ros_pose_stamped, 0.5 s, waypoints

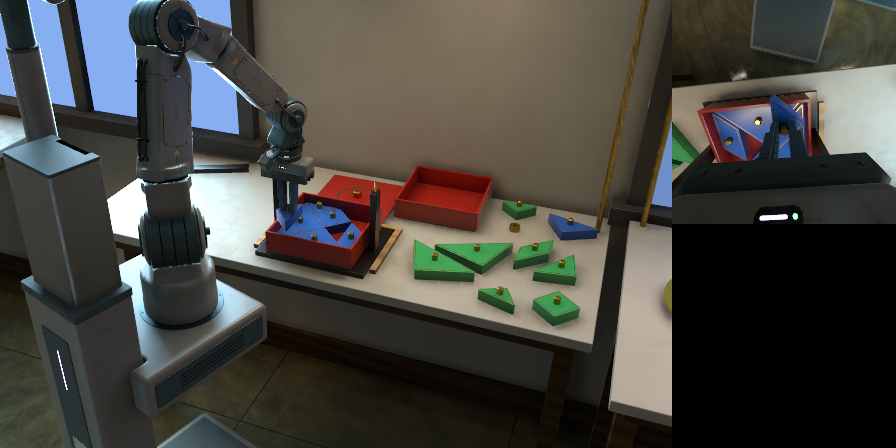R 403 27 140, -1 1 -100, -29 96 1, 13. Base. Camera -656 -989 939, 67 55 -50, 64 -77 0
pose: {position: {x: 0.4033, y: 0.0266, z: 0.1396}, orientation: {x: 0.147, y: -0.989, z: -0.003, w: 0.002}}
gripper: {position: 0.0127}
base: {forward: 0.0000, left: 0.0000, turn_left: 0.000}

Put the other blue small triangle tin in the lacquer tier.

pose: {position: {x: 0.5080, y: -0.0301, z: 0.1297}, orientation: {x: 0.154, y: -0.988, z: -0.002, w: 0.000}}
gripper: {position: 0.0000}
